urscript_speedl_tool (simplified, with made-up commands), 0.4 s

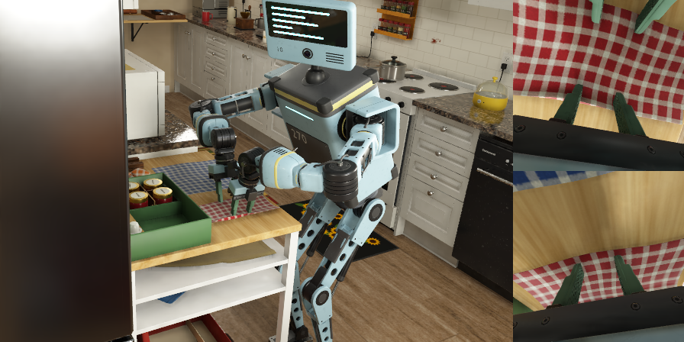R -49 830 1726, 13 97 -22, 86 0 50, 47. L 0 829 1630, -13 96 23, 87 0 49, 47. Base. Camera 848, 2 39 92, 100 -6 0

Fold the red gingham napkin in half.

right: speedl(in_tool([0.000, 0.000, 0.000, 0.00, 0.00, 0.00]), a=5)
right: rq_move(146)
left: speedl(in_tool([0.000, 0.000, 0.000, 0.00, 0.00, -0.01]), a=5)
left: rq_move(148)
set_base([0.000, 0.000, 0.000])
